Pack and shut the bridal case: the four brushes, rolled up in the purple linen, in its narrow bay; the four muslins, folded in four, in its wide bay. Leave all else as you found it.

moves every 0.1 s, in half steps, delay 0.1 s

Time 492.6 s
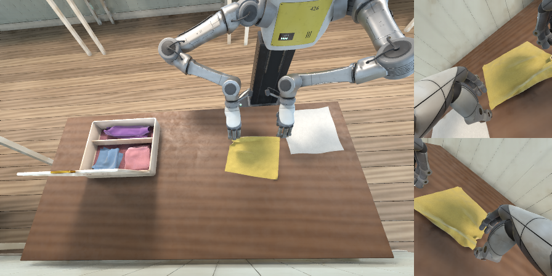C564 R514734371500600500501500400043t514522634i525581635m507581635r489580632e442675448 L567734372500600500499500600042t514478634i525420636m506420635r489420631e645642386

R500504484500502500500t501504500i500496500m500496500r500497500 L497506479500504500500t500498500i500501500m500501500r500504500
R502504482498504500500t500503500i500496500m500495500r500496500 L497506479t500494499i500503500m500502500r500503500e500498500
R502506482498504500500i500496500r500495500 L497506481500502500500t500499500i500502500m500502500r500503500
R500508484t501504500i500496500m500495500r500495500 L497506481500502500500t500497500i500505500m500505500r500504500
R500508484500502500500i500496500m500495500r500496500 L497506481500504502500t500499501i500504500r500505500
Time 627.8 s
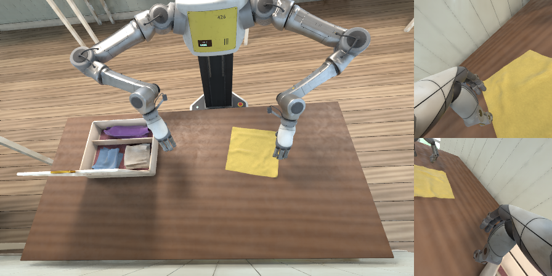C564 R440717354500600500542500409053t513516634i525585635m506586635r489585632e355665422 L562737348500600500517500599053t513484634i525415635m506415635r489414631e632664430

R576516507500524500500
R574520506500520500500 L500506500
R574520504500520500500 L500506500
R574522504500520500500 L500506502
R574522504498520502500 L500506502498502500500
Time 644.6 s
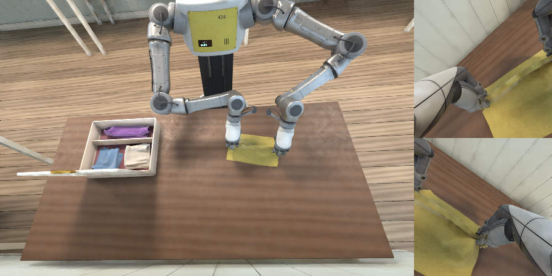C564 R513741358500600501482501402000t517545636i527555636m506556636r489552632e430699394 L562741349500600500518500598000t517457635i524444636m506445636r489448631e632668431

R498476498t503527489e499482490 L496476499502500500500t503475490
R496466497t503527489 L496466499t503475490
R493452495500498500500t503527489 L494456499t503475490
R489446492t503527489 L492448497500498498500t503475490
R484446488t503527489 L487446492t503475490
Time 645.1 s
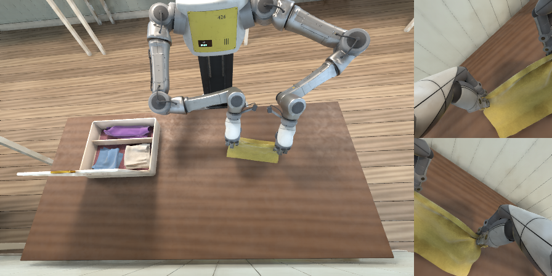C564 R512731356500600501483501401000t517545636i527555636m506556636r489552632e429694391 L562732348500600501518499598000t517457635i524444636m506445636r489448631e632662430

R474448482502498500500t503527489 L478448487502498500500t503475490e487470476
R465456477502496500500t503527489 L468454483502496500500t503475490e482476469
R457464472500496500500t503527489 L462460481t503475490e475484462
R455470472t503527489 L457468478500496498500t503475490
R454474471500496500500t503527489 L453472475t503475490
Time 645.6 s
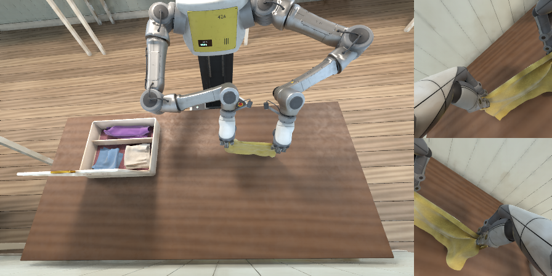C564 R505720351500600501485501401000t517545636i527555636m506556636r489552632e423688389 L555720344500600502515498599000t517457635i524444636m506445636r489448631e628657424

R450482469500496500500t503527489 L451478477498496500500t503475490
R448484467498496500500t503527489 L449480475498496500500t503475490
R448488467500496500500t503527489e451482501 L449486475500496500500t503475490
R448492467500496500500t503527489e451482503 L449492475500496500500t503475490e458504456
R448498467500496500500t503527489e454488508 L449498473498496500500t503475490e455504457
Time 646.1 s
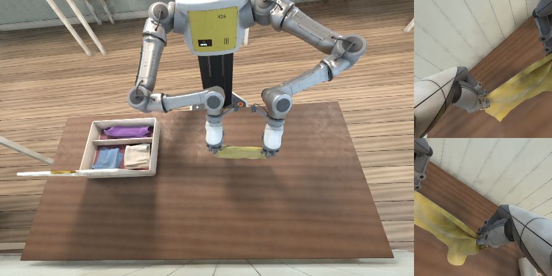C564 R492714342500600501489501401000t517545636i527555636m506556636r489552632e410683389 L542714337500600502511498599000t517457635i524444636m506445636r489448631e618658412

R448502467500496500500t503527489 L447498472498496500500t503475490
R448502467498496500500t503527489 L447502474500496500500t503475490
R448502467498496500500t503527489 L449504473500496500500t503475490
R448502467500496500500t503527489 L449502473498496500500t503475490
R448502467500496500500t503527489 L447502474498496500500t503475490
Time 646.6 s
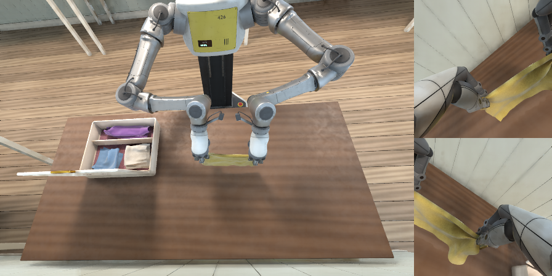C564 R476714331500600501493501400000t517545636i527555636m506556636r489552632e397680393 L527714328500600502507498600000t517457635i524444636m506445636r489448631e603660400

R448502467498496500500t503527489 L449504475498496500500t503475490
R448502467498496500500t503527489 L449504473498496500500t503475490
R450504467500496500500t503527489e470488510 L449502473498496500500t503475490e443500472
R450506467500496500500t503527489e472486510 L449504475498494500500t503475490
R450506467498496500500t503527489 L449508475t503475490
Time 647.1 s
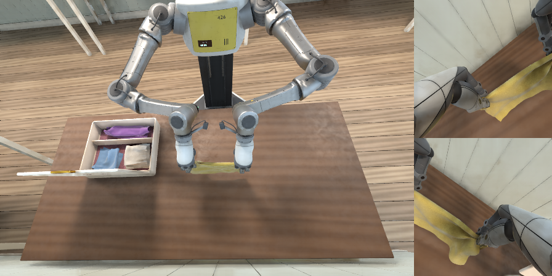C564 R463715322499600502497502400000t517545636i527555636m506556636r489552632e390678395 L514715321501600502503498600000t517457635i524444636m506446636r489448631e591661393

R450510469498496498500t503527489 L449510475500496500500t503475490
R450514471500496498500t503527489 L451514477500496500500t503475490
R453514473500496500500t503527489 L454514480498496500500t503475490
R461512476t503527489 L462512483t503475490
R472510482498498500500t503527489 L471510488498498502500t503475490
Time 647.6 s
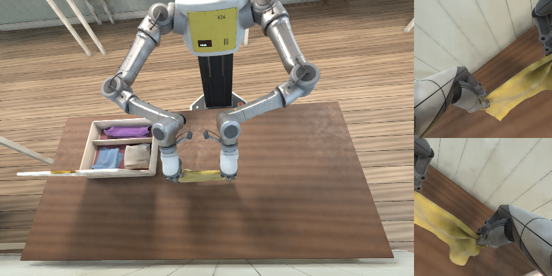C564 R449718312500600502501502400000t517545636i527555636m506556636r489552632e383677399 L499718313501600502499498600000t517457635i524444636m506446636r489448631e572664387

R483506490t503527489 L481508493t503475490
R488504496t503527489 L490504497t503475490
Rt503527489 L496502499t503475490
Rt503527489 Lt503475490
Rt503527489 Lt503475490
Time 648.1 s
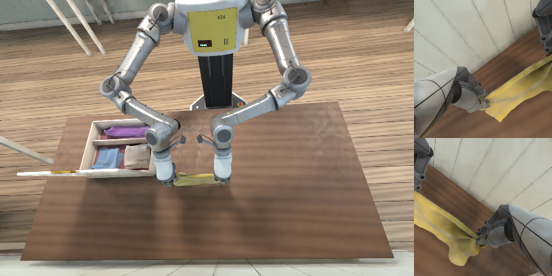C564 R445719310500600501502501400000t517545636i527555636m506556636r489552632e382677399 L495719311500600501498499600000t517457635i524444636m506446636r489448631e569665386

Rt503527489 L502500502t503475490
Rt503527489 Lt503475490
Rt503527489 Lt503475490
R504500503t503527489 L502500502t503475490
Rt503527489 L504500503t503475490
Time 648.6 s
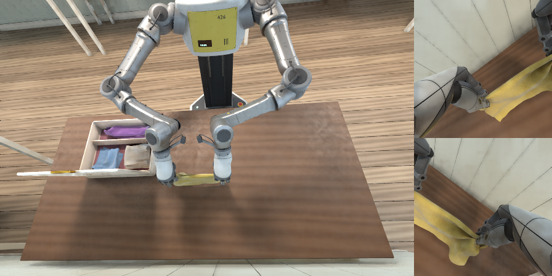C564 R445719310500600501502501400000t517545636i527555636m506556636r489552632e383677399 L495719311500600501498499600000t517457635i524444636m506446636r489448631e569665386

Rt503527489 Lt503475490
Rt503527489 Lt503475490
Rt503527489 Lt503475490
Rt503527489 Lt503475490
Rt503527489 Lt503475490
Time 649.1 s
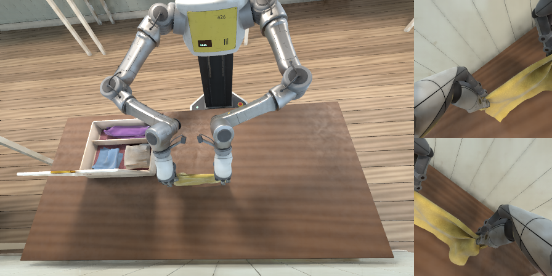C564 R445719310500600501502501400000t517545636i527555636m506556636r489552632e383677399 L495719311500600501498499600000t517457635i524444636m506446636r489448631e569665387

R501502504t503527489 L499502504t503475490
R501504506t503527489 L499504506t503475490
R501510510t503527489 L501510510t503475490
R500516514498500500500t503527489 L502516514498498500500t503475490
R499520520t503527489 L501520520t503475490
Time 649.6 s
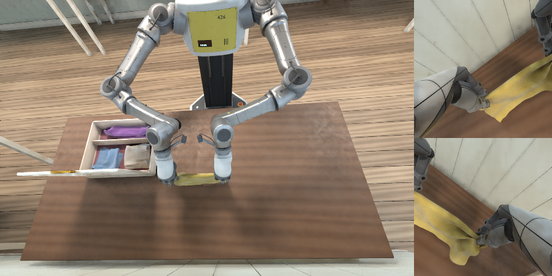C564 R445721312500600501502501400000t517545636i527555636m506556636r489552632e382679400 L495721313500600501498499600000t517457635i524444636m506446636r489448631e570667387

R499522524t503527489 L498522526t503475490e511510506
R500522530498500500500t503527489 L500522532t503475490e512506504
R499520534t503527489 L499520534498500500500t503475490
R499518536t503527489e481508518 L501516536t503475490
R499516538t503527489e482504516 L501514538t503475490
